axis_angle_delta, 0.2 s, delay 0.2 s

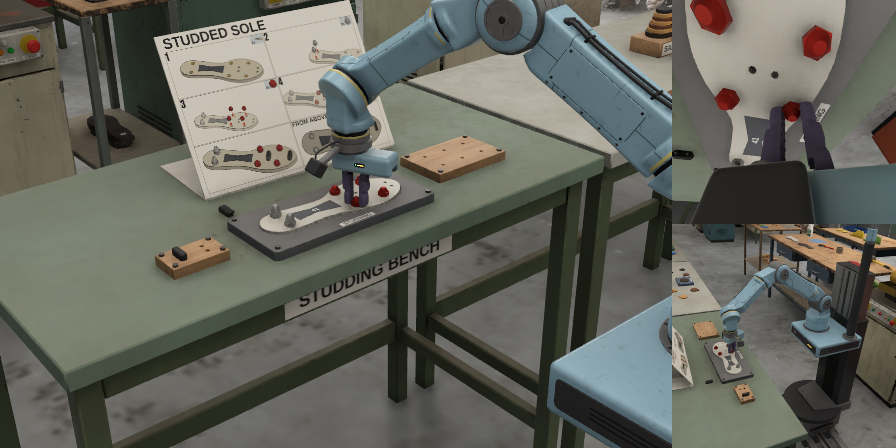R 667 154 917, 0 0 -100, -90 -43 0, 16. Base. Camera -480 1065 1608, 71 -54 -45, -62 -79 -3

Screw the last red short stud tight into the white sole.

position: 0.1 -0.6 0.0; rotation: 0.00 0.00 -1.00 46.8; gripper: 0.0
base: 0.0 0.0 0.0
